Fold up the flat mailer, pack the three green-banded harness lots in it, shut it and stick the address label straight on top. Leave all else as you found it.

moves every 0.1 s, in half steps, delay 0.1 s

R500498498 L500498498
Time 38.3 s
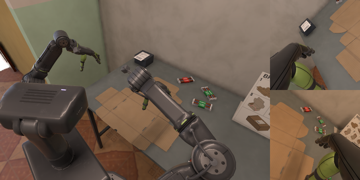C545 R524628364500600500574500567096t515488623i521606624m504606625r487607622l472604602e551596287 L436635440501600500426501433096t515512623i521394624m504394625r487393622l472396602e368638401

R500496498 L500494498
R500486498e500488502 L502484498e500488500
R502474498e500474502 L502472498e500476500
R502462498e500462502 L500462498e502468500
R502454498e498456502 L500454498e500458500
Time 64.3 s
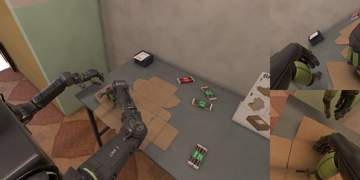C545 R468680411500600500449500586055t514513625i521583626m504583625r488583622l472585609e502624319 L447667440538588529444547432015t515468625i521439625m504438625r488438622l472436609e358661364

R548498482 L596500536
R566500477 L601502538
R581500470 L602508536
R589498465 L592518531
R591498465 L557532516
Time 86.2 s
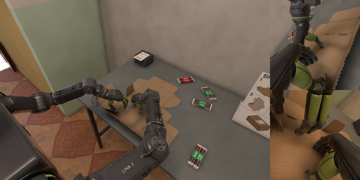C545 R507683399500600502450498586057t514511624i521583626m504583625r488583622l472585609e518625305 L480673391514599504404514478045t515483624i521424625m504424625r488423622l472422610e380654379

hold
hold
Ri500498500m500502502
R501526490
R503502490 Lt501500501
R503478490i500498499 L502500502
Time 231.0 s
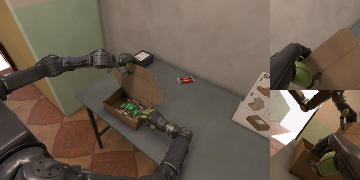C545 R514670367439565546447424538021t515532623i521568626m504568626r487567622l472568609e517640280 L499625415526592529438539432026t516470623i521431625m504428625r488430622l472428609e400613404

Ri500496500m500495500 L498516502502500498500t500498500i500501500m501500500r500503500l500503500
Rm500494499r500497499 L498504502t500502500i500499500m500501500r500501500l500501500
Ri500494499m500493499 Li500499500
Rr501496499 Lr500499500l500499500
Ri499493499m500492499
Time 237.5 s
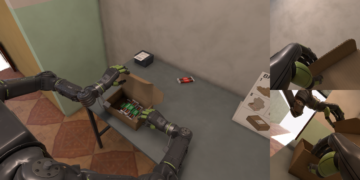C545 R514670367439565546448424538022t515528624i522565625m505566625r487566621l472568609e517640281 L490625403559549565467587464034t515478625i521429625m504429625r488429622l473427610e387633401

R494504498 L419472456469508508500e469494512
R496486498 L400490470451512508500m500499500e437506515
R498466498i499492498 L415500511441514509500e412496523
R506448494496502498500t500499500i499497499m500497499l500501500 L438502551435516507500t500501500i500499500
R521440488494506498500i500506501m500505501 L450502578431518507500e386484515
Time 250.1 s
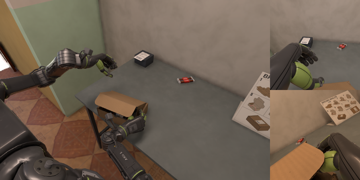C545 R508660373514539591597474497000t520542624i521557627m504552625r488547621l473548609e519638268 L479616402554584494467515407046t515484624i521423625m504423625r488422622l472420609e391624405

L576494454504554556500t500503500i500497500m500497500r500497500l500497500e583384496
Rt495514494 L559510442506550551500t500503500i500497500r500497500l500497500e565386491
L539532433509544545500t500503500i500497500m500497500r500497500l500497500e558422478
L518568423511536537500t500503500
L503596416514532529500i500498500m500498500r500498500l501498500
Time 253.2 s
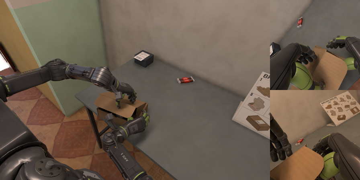C545 R508658370513539591596474497033t513519624i521568626m504568625r488568622l473570609e519637266 L492646376495600497419494442060t514492624i521417625m504417625r488416622l473414609e409614399

R480492446t503501501
R490498445t502504501 Lt502496500
R514500449t501506501e510470455 Lt501497500
R538500453e514454447
R554498454494498500500
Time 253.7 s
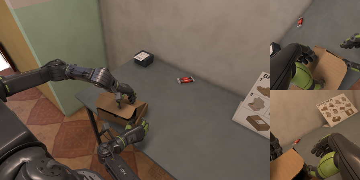C545 R510657356514539591596474497029t516524625i521568626m504568626r488568622l473570609e521631254 L492646376495600497419495442056t516488625i521417625m504417625r488416622l473414609e408615399

R558498454488496499500t499502500 Lt500499500
R566496453470486496500
R572494453448476494500 Lt499500499
R570492457439472491500
R557490466440470491500
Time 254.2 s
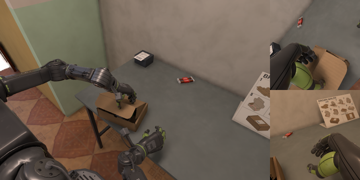C545 R526658345505563577595473517027t515526625i521568626m504568626r488568622l473570609e522613238 L492646376495600497419495441056t516488624i521417625m504417625r488416622l473414609e408615399

R550492474442470491500i500499500m500499500r500499500
R544494477445470490500 Lt499501500
R542496481445466490500
R539496483447464490500t500501500
R531496490455462488500 Lt499501500
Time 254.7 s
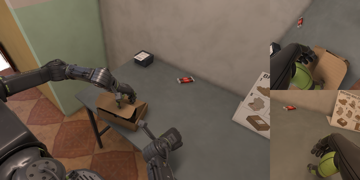C545 R539658337495593536582483554026t515526625i521567626m504567625r488567622l473570609e521600231 L492646376496600497419495441057t515489624i521417625m504417625r488416622l473414609e408615399

R523500494463458489500
R516502501477452490500 Lt499501501
R508502507490444493500l500499500
R501502508498438494500
R499500508500436496500
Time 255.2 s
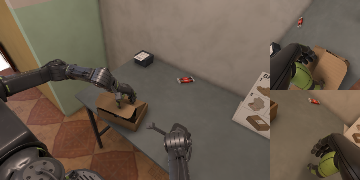C545 R545659336495599511544492589025t515527625i521567626m504567625r488567622l473569609e523601235 L492646376495600497419495441058t515490625i521417625m504417625r488416622l473414609e408615399

R499500510500434496500
R497500512502432496500
R493500511504432496500t500501500i500499500m500499500r500499500
R487500515508434499500e513512537 Lt500500499
R476500520516438503500l500499500
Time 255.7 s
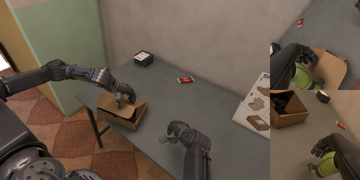C545 R545660339492599510485489598024t515527625i521566626m504566625r488567622l473569609e526604243 L492646376495600497419495441058t514490625i521417625m504417625r488416622l473414609e408615399

R457500537531438512500 Lt501500499
R436502553546438526500
R418502570559440535500
R412504577563446539500e485608595 L498498500
R414506572555458536500e468618598 Lt500499501
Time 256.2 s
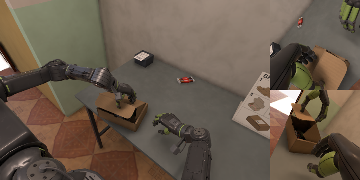C545 R527660356459582538446444563023t515528625i521566626m504566625r488566622l473568609e526621261 L492646376496600497419495441059t515490624i521417625m504417625r488416622l473414609e408615399

R423510560542470529500e457602585
R437512541525482518500e463570557
R452520524e474544528
R469526514e483526513
R479532508
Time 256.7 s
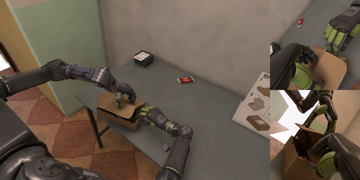C545 R512664366441567546448425541023t515528625i521565625m504566625r488566622l473568609e518639274 L492646376495600497419495441058t515490625i521417625m504417625r488416622l473414609e408615399

R486532503
R490528501
R494524502 Lt500499499
R496526500m500498500
R494526502i500498500
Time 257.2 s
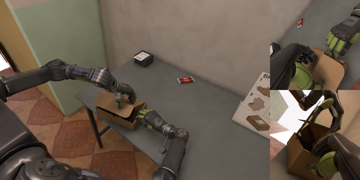C545 R511670367441566547448425540026t515528625i521568626m504569625r488566622l473568609e517641275 L492646376496600497419495442058t515489624i521416625m504417625r488416622l473414609e408615399

Ri500496499m500494499 Lt500501500
Rm500492499
Ri499494499m500491499
Ri499493499m500490499 L496500502500498498500
Ri499492499m500489499 L486504497507486492500t500500501
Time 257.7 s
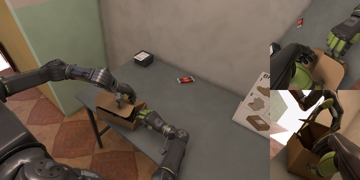C545 R511670367441565548449424539027t515528625i521569626m504571626r488566622l473568609e516642276 L492646376496600497419495441058t515490624i521416625m504417625r488416622l473414609e408615399

Ri500492498m500488498 L477510492513476485500
Ri500492498m500487498 L475514492516476481500e492512501
Ri500492498 L480518498516482481500
Ri499492498m500487497 L490518503515490483500r500503500l500504500
Rm500487497 L495520508515496483500t500496500i500503500m500502500r500505500l500506500
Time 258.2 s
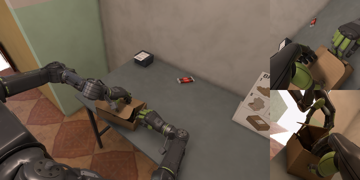C545 R511670367441564548449423539025t515528625i521566626m504569626r488566622l473568609e516642276 L488649375511599512431516429059t515490625i521416625m504417625r488417622l473415609e406619399

Rm500486496 L501520514513500489500t500494499i500504500r500505500
L505520516509500493500
Rm500486496 L507520519t499493499i500504500m500502499r500503500l500502500
Ri500493498m500485496 L508520521t500494500m500502500r500502500
L510520523498500504500t500498500i500501500m500500501r500499500l500501500
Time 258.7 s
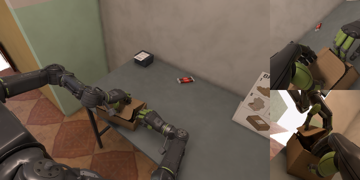C545 R510669367441564548449423539024t515528625i521565625m504568626r488566622l473568609e516642276 L489653378518597518433526430055t516489624i521418625m504419625r488423622l473421609e404621399

L508522523496500504500t500499500m500500501r500499500
Rm501485496 L503524514500500500500
Ri500493499m501484495 L498526504507500492500
L494528498513500489500t498494500i500502500m500502499r500502500l500501500
R496526500 L492528495513500487500t498489500i500504500m500503499
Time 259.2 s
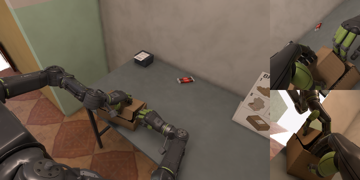C545 R510669367441564549449423539023t515528625i521565625m504567626r488566622l473568609e516642276 L490658380521595522434531432060t517493624i521418625m504419626r488422622l473421609e402624399

L492526493513498487500e496516496
Rm501483494 L492524493511500489500
Ri499494499 L494516496506500494500
L496508500502500498500t500492500m500505500
Rm500483494
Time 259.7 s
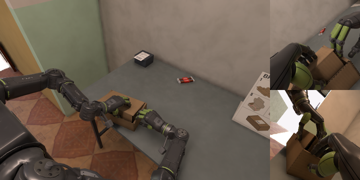C545 R511669367441564548449423539023t515528625i521565626m504567626r488566622l473568609e516642276 L489662378529591530437542434057t516490625i521417625m504417625r488424622l473422609e401627398

Ri500495498 Lt500494500i499505500
Rm500482493 L500506502498500504500t500495500i499504500m500504499
L500502504489500511500t500499500i500501500m500502500
L500500504480500521500t500501500i501499500m500499500r500499500l500499500
Ri500496499 L500500504476500524500t499502500i501497500m500497500r500497500l500497500
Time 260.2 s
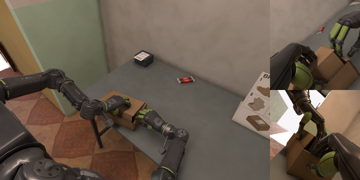C545 R510669367441564548449423539023t515528625i521564625m503566625r488566622l473568609e516642276 L488662378523594524435533432059t517491625i521417625m504417626r488424622l473422609e402626398

L500504502474500526500t499501500i500499500m500499500r500498500l500498500
L498508498474500526500t500503500i500497500m500498500r500497500l500497500
Ri500497499m501482493 L496512496476500524500t500504500i500495500m500495500r500492500l500493500e510492497
L496514496480500521500t499504500i499495500r500489500l500489499e510492497
L498514498483500515500m500498500
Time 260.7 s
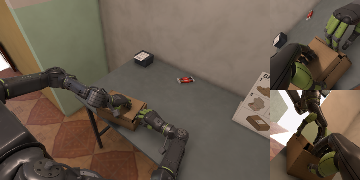C545 R510669367441564548448423539023t515528625i521564625m503566625r488566622l473568609e516642276 L487664376502600503431504428070t516495625i522411625m504410625r488415622l473412609e404624398

Ri500497500 L500516500489500511500i499500500
Rm502481493 L500518500494500506500i500501500
L500516500m500502500
Ri500497500 L498514500
Ri500497500 L498514500498500502500m501502501
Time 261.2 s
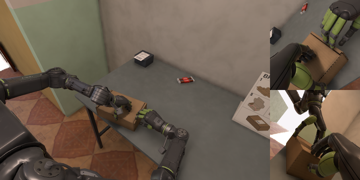C545 R510669367441564548449424539023t515528625i521565625m505566625r488566622l473568609e516642277 L487666376499600499431498428071t515496625i521411625m503409624r487410622l473408608e405625397

Lm501503501
Ri499498499
Rm500480493
hold
Lm501503502
R496524498
R490512499492502497500m500480492 Lm501504502
R484498501492504497500
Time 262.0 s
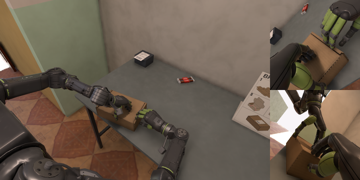C545 R510669367441565548449424539022t515528625i521565625m505566625r488566622l473568609e516642276 L487666376499600499431499427071t515496625i521411625m504410625r487410622l473408608e405625397

R486482499
R494466496494502498500i501502500 L496514498
R506448494m501494497 L502514504m501502502
R513440493i500502501m500512506e517472485 L509512513m501501502
R508460495m499517507e513480491 L515512519
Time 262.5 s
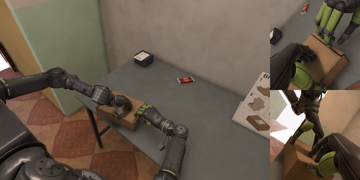C545 R510659366443567548449426543015t515528625i521565625m505550620r488566622l473568609e519638271 L489666378499600499431499428066t515496625i521413625m504417625r487410622l473408608e405625397

R502484498m499515505e504492496 L516514523i500498500m501494502
L518514525i500496500m501490502
L518514527i500494500m501488501
L516514525m500487501
L512514525i500495500m500486501
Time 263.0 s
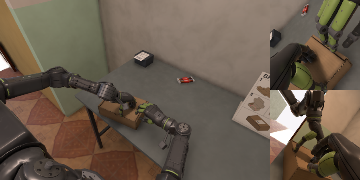C545 R510657366443567548449426543022t515528625i521565626m504565625r488566622l473568609e519637270 L494666383499600499431498428066t515496625i521412625m505417625r487410622l473408608e406623397

L507514517m500487501
Lm500487501
Li501500500m499488501
L496514504m499488501
Li501501500m499487501
hold
R500500504 Li500502500
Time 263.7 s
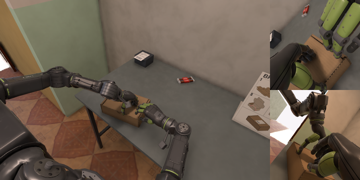C545 R510657366443567548449426543022t515528625i521565626m504565625r488566622l473568609e519637270 L495666385499600499431498428071t515496625i521408625m505413625r487410622l473408608e407623396

Lm499486501
Lm499486502
Li500503501
Lm499485502
R500500502
L496506506i500503500
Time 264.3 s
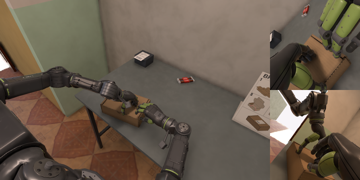C545 R510657366443567548449426543022t515528625i521565626m504565625r488566622l473568609e519637271 L495666385499600499431499428070t515496625i521410626m504412625r487410622l473408608e407623396

L497494508498500502500m499485501
L497482508500500498500t500498500i500499500m500501500r500501500l500501501
L499472508504500494500t500484500i500505500m500513499
L499466508509500493500t501472497i499512500m501518498r500504500l500504501
L503466510511500491500t500500499i500502499m500501499e499482508
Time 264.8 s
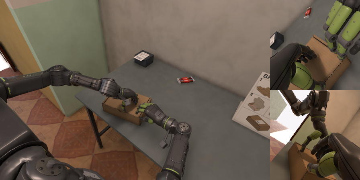C545 R511658367443567547449426543022t515528625i521565626m504565625r488566622l473568609e519637271 L496662387501600501431502428060t515487625i521415626m504410626r488411622l473409609e407622397

L507470515513500487500t500507500i500500499m500504500r500505500l500505500e497484508
L511474519515500485500l499502500
L509480517511500487500l500502500
hold
L498496502502500498500m500501500
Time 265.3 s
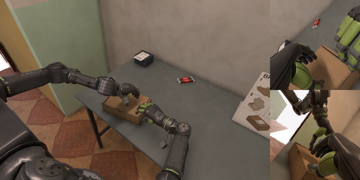C545 R511658367443567548449426543022t515528625i521565626m504565625r488566622l473568609e519637270 L499656391511599512432517429056t515489625i521417625m504417625r488417622l473415609e406619399

L496498500
hold
B502500499
B507501497
B515501493
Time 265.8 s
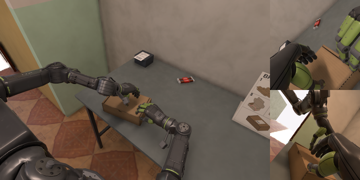C545 R511657367443567548449426543022t515528625i521565626m504565625r488566622l473568609e520637271 L499656391512598513431517429056t515489625i521417625m504417625r488417622l473415609e406619400

B523502489
R500500504 B530502486
B537503482
B543503479
B547504477
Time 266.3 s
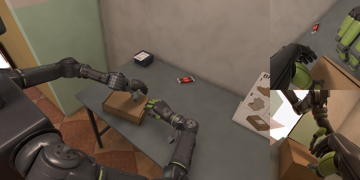C545 R525657375446567551451426546022t515528625i521565626m504565625r488566622l473568609e528637279 L514656400512599512428517433056t515489625i521417625m504417625r488417622l473415609e422619414

B552504476
B555504474
B557504472
B557504472
B558504472
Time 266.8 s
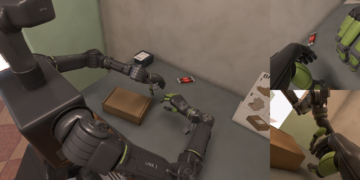C545 R549657387451567556456426551022t515528625i521565626m504565625r488566622l473568609e542637291 L541656413513599511421517441056t515489625i521417625m504417625r488417622l473415609e450619436

B557504473
B555504474
B551503476
B547503478
B542503480
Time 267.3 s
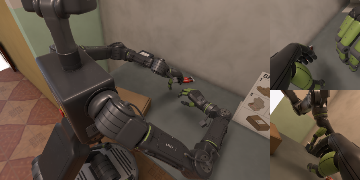C545 R573658397457567560461426555022t515528625i521565626m504565625r488566622l473568609e557637301 L567656423514599509416517448056t515489625i521417625m504417625r488417622l473415609e479619454

B535503483
B528502486
B521502489
B514501493
hold
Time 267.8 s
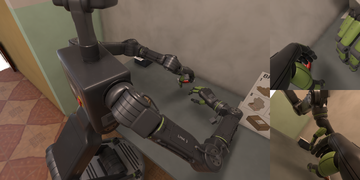C545 R585658400460567562464426556022t515528625i521565626m504565625r488566622l473568609e565637305 L581656427515599509414517453056t515489625i521417625m504417625r488417622l473415609e494619462

hold
hold
hold
hold
hold
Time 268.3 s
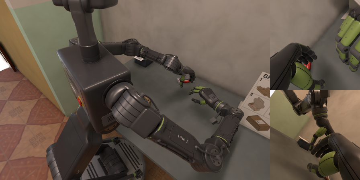C545 R585657400460567562464426556022t515528625i521565626m504565625r488566622l473568609e565637305 L581656427515599509414517453056t515489625i521417625m504417625r488417622l473415609e495619462

hold
hold
hold
hold
L463502535502498494500r500502500l500502500
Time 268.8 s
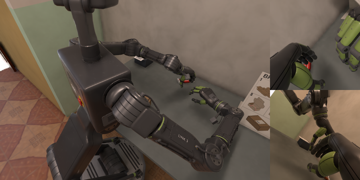C545 R585657400460567562464426556022t515528625i521565626m504565625r488566622l473568609e565637306 L581656427515599509414517453056t515489625i521417625m504417625r488417622l473415609e495619462

L430504573505494488500t500494499i500504500m500502499r500504500l500504500
L413506589507492487500t500497500m500504500l500503500e410514575
L411508585507494487500t500489499i500506500m500504500r500504500l500503500e407508567
L413510581509494487500t500498500i500503500m500504500e401506560
L414510580509492485500t500491499i500505500r500503500l500503500e396506552
